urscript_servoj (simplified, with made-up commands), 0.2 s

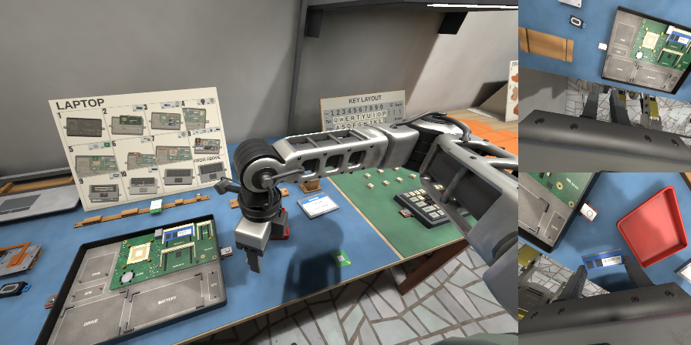R joints 83 34 -89 124 -93 93 38, 314 -92 56, -6 -3 -100, 79 -62 -3, 67. L joints 133 78 -109 133 -68 101 56, 289 289 195, 0 0 -100, 0 -100 0, 20. Torso joints 300. Base. Head -17 39. Camera 122 -25 423, 74 -23 -63, -29 -96 0
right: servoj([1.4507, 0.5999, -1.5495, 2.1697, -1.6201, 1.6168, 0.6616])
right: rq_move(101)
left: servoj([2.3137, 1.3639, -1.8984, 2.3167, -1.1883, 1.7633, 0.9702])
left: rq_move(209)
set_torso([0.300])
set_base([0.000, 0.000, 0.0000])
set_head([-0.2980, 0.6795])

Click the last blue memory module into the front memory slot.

right: servoj([1.4596, 0.4128, -1.5477, 1.9944, -1.5932, 1.6172, 0.9371])
right: rq_move(124)
left: servoj([2.3168, 1.3627, -1.8957, 2.3140, -1.1834, 1.7664, 0.9700])
set_torso([0.299])
set_base([0.000, 0.000, -0.0002])
